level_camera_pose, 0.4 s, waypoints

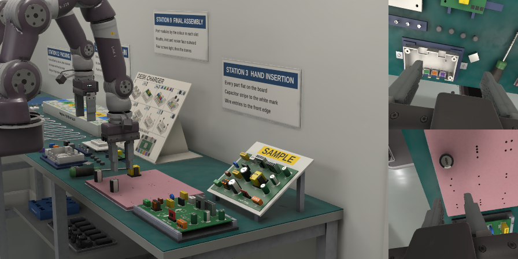R -207 466 1738, 1 100 -1, 86 0 51, 35. L -374 401 2162, 0 100 0, 51 0 -86, 94. Base. Camera 555, 0 21 98, 100 1 0
R448616685501600499586500551035 L406600790500600500551500414094 B500500500

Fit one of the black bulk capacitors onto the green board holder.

R441623697500600500586500551035
